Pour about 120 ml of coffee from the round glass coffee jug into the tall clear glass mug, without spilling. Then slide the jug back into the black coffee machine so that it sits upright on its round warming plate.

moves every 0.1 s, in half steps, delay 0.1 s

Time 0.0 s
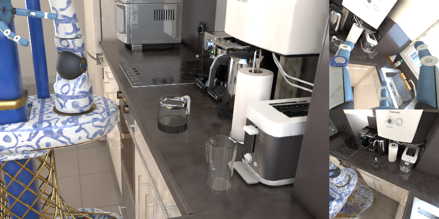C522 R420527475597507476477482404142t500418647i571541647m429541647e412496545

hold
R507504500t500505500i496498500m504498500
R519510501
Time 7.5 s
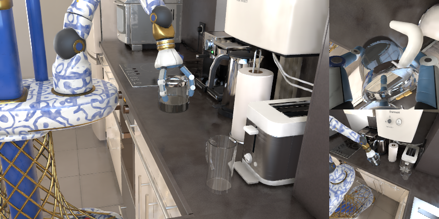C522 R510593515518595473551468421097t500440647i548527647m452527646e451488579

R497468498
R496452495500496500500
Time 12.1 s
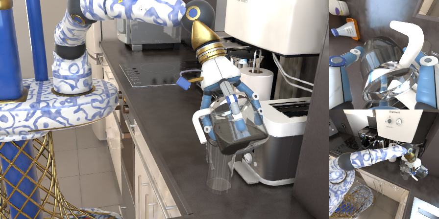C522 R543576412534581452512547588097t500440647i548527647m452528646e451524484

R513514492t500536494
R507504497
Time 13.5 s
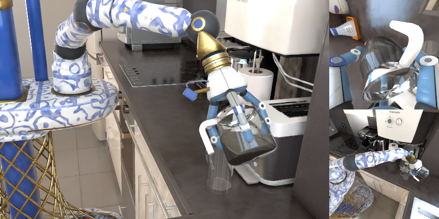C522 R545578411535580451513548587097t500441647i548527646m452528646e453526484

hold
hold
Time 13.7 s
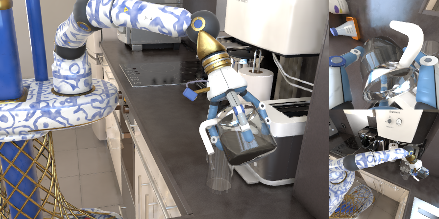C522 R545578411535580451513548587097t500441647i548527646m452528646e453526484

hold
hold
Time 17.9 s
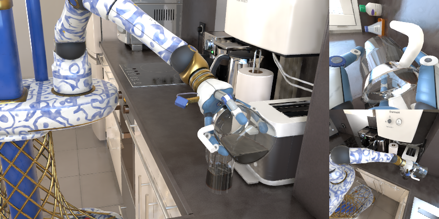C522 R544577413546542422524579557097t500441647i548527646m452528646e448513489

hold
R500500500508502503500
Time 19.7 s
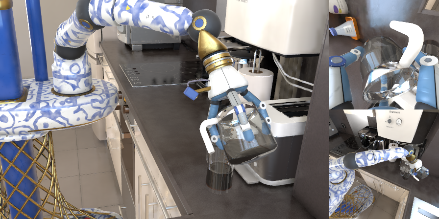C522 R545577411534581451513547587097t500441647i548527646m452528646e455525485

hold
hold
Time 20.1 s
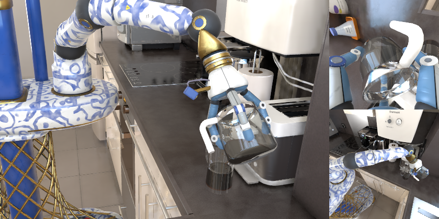C522 R545577411534580451513547587097t500441647i548527646m452528646e455525485

R482480505
R469468510503500499500
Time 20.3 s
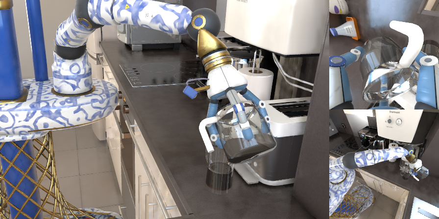C522 R544576412534580451513547587097t500441647i548527646m452528646e453523485

R457458516506500502500
R445450527514500505500
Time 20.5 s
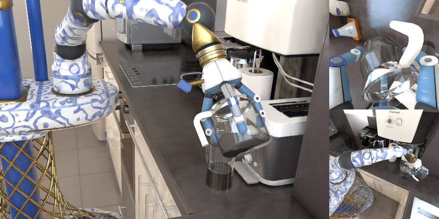C522 R539572413534581453513546588097t500441647i548527646m452528646e449519486

R432446538519500508500
R425450552523500509500e444460507
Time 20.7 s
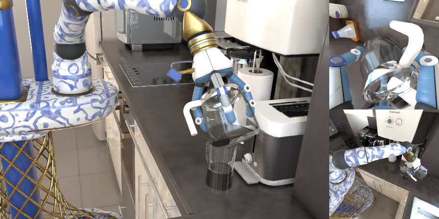C522 R532567417532585458512541591097t500441647i548527646m452528646e443514487

R426458565528500509500
R429470575529500511500
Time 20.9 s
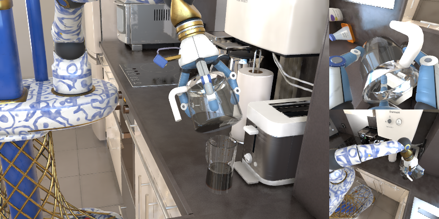C522 R524562424529589466511533594097t500441647i548527646m452528646e437510488

R433478583531498512500
R440486587531498512500
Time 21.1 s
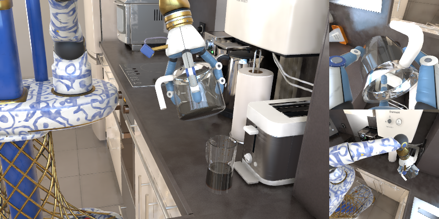C522 R517560432525593475509523597097t500441647i548527646m452528646e431506490

R446494592531500512500
R453500596531500512500e464478514
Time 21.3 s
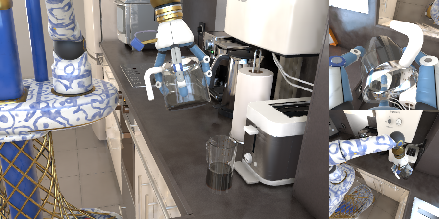C522 R511560442522596485508514599097t500441647i548527646m452527646e427503492

R458506600531500512500e468484512
R462512600531500512500e475486512
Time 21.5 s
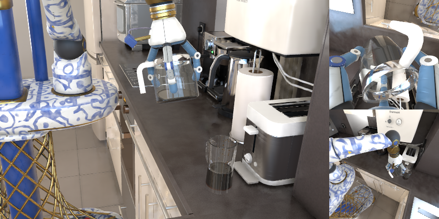C522 R506561452518598495508504600097t500440647i548527646m452527646e423501494

R470514603531500512500e480490511
R477516603531498512500
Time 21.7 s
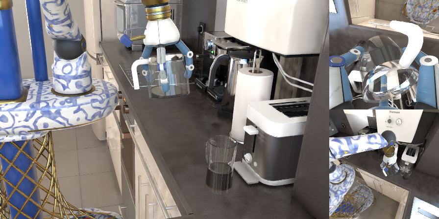C522 R503563463514599505509494599097t500440647i548527646m452527646e421499495

R481520604531500512500
R487524603531504512500
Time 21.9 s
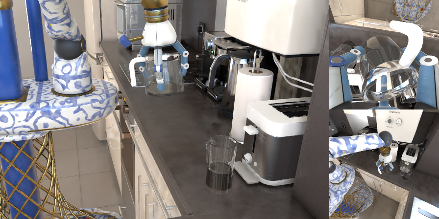C522 R501565474510598515509484598097t500440647i548527646m452527646e420498496

R491524604529506511500
R498526605524508507500
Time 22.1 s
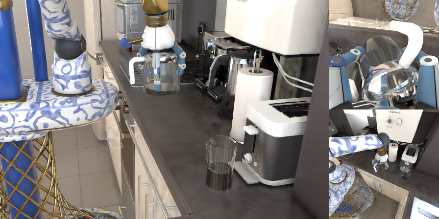C522 R499568485507597525512475596097t500440647i548527646m452527646e419498497

R502528606517512504500
R504528607509516504500
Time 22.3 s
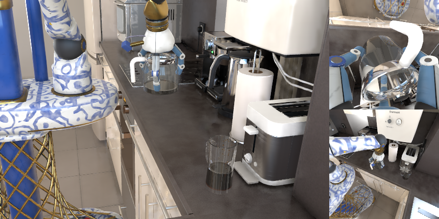C522 R499571496506595530516469594097t500440647i548527647m452527646e419496499

R508528605504516501500e498476530
R513530604503516499500
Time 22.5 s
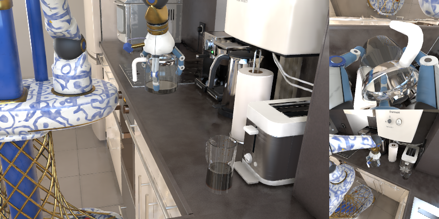C522 R500575507507595531522468592097t500440647i548527646m452527646e419493503

R518530605503516499500
R523532604502516501500
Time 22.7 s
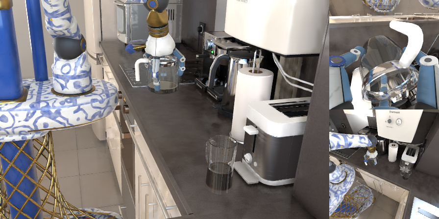C522 R502578518509595531527468591097t500440647i548527646m452527646e420491506

R527532601500514500500
R530532601501514498500
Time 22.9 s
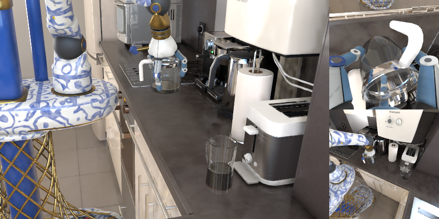C522 R504582529510595530532469589097t500440647i548527647m452527646e424489510

R533532600503516499500
R536534598502516501500
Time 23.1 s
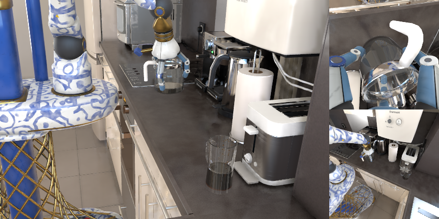C522 R508586539512595529537468587097t500440647i548527647m452527646e429487513

R540536596500516500500
R544536594501516498500
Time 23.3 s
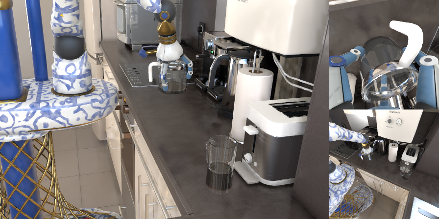C522 R512590549514595528542469585097t500440647i548527647m452527646e436487516

R547536594501516498500
R548538592500516500500
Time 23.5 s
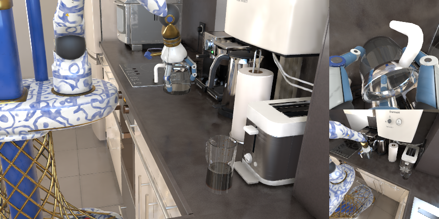C522 R516594558516595528547468582097t500440647i548527647m452527646e444488520

R552540590500516500500
R554542584501514498500
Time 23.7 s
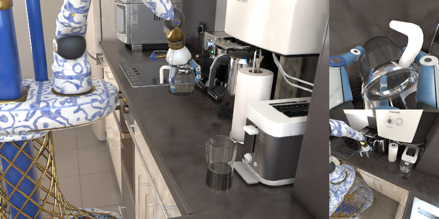C522 R522598568517595527552469580097t500440647i548527646m452527646e452489524

R553542578501512498500
R547540566500508500500
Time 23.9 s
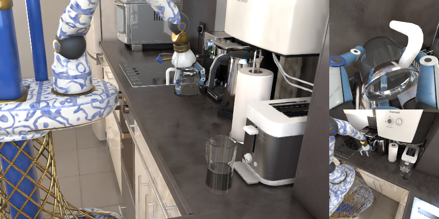C522 R527603576518595526555468577097t500440647i548527647m452527646e461492529

R540538555500506500500
R528534537
